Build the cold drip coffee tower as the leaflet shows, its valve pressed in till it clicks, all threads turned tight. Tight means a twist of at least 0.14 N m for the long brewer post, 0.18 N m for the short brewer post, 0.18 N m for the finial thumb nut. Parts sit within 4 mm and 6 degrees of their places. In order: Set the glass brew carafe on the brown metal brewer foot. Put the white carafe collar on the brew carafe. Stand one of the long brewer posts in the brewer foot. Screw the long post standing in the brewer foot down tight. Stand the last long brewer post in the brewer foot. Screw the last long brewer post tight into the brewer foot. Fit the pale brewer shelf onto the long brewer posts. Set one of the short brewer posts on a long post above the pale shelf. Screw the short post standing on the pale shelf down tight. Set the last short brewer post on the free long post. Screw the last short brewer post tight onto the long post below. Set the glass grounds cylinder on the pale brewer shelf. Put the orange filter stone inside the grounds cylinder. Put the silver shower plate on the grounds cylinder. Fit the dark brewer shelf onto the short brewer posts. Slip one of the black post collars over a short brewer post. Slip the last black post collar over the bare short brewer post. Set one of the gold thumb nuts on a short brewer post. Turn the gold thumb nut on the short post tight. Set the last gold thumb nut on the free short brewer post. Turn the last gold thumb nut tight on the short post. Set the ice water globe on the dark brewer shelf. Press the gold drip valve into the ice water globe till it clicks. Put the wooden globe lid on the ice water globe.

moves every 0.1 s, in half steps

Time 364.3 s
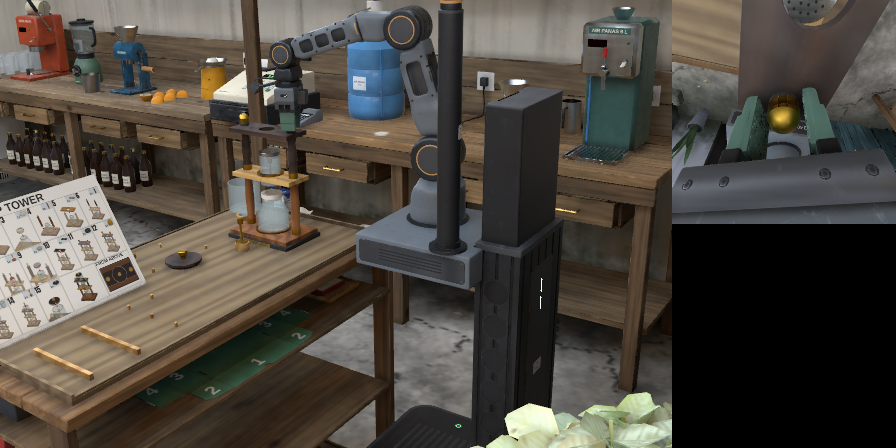C520 R466625775500600501519499598037e541558740

R500500500500440500500
R500500500500410500500
R500500500500394500500
R500500500500390500500
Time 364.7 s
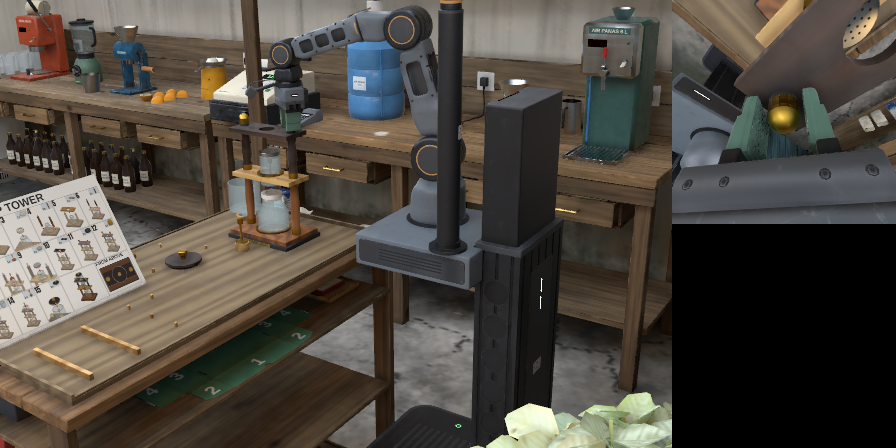C520 R466625775500600500455500589035e541558740

R500500500500390500500
R500500500500390500500
R500500500500390500500
R500500500500390500500
